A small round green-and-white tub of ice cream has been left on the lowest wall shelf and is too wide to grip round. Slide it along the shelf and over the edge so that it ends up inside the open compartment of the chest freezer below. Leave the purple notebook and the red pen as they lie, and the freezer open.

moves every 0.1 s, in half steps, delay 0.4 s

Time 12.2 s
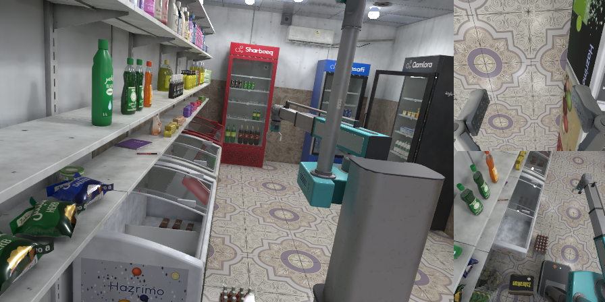C514 R585601756500600499400500502070e591552733

hold
R500502500
R500512500e500512500
R500524500e500524500
R500536500e500536500
R500546500e500542500
R499554498e500544500
R499558498e500544500
R500554500e500542500
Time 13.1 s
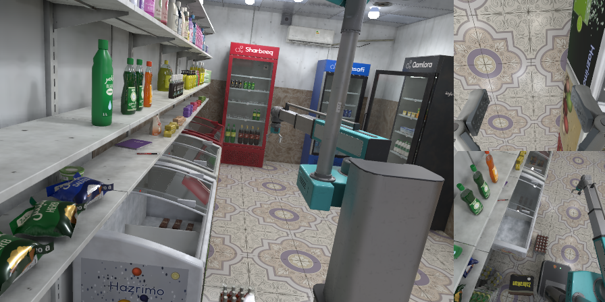C514 R585606757500600499400500502070e591557733

R500556500e500542500
R500554500e500542500
R500556500e500544500
R500554500e500544500
R500556500e500542500
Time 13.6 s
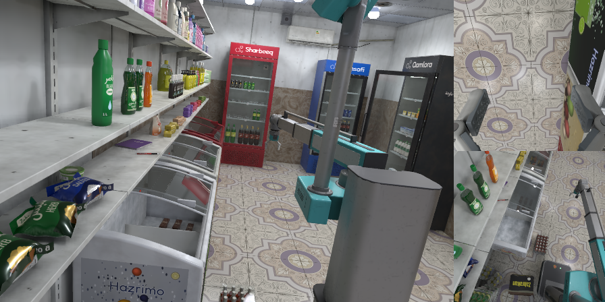C514 R585618756500600499400500502070e591570733

R500554500e500544500
R500556500e500542500
R500554500e500542500
R500554500e500544500
R500550500e500544500
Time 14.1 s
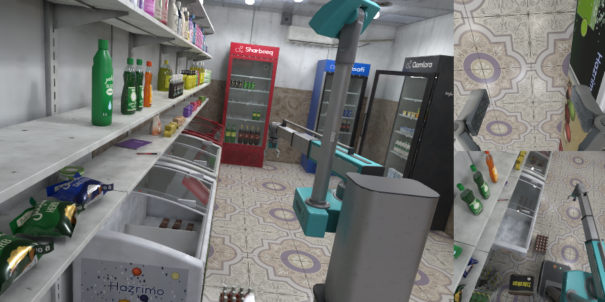C514 R585631757500600499400500502070e591582733

R499538498e500540500
R499524498e500524500
hold
hold
R490498492498500501460
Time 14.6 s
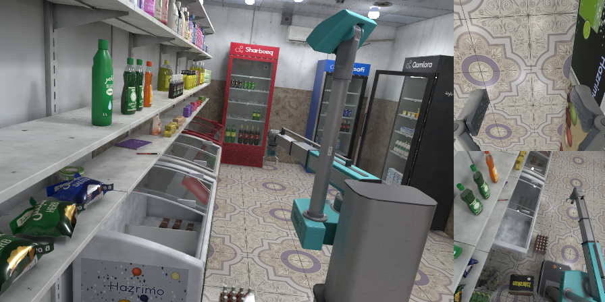C514 R585643757500600499400500502070e591594733

R478500483498502504460
R461498470494502506460
R444498456493502509460
R425498440490504511460
R409496421487504513460
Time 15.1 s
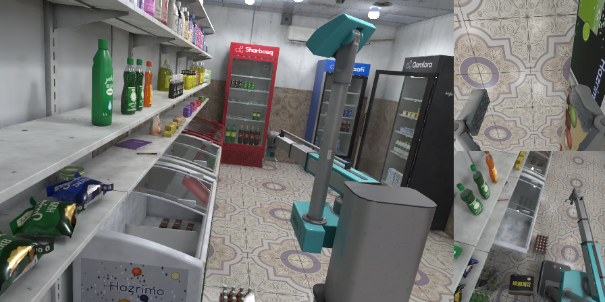C514 R582644755498600498400498502066e589595732

R398494414483504515460
R391492409483506515467
R386492409483504515500
R388490408483504515500
R389488410482504513500
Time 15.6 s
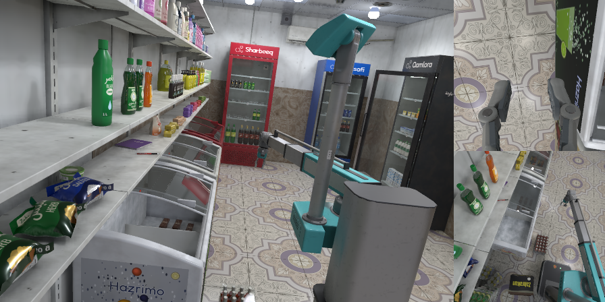C514 R561643737488598488401488506024e574595720

R389486410482502513500
R389486410482502513500
R390484407481502511500
R390482407481502511500
R389482410481502511500
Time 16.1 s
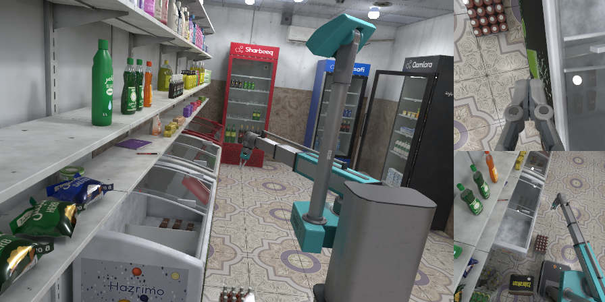C514 R529641712475593473403478512000e552595704

R391480409481502511500
R391480409480502509500
R391480409480502509500
R391478409480502509500
R390476407481502507500
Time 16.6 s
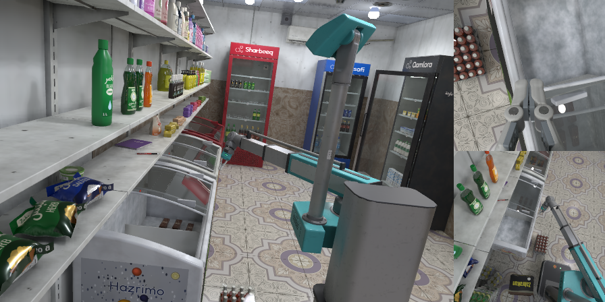C514 R498636687466584458406471518000e529595688

R391476409481502507500
R391476409479502508500
R391476409479502508500
R391474409480502505500
R391474409480502505500
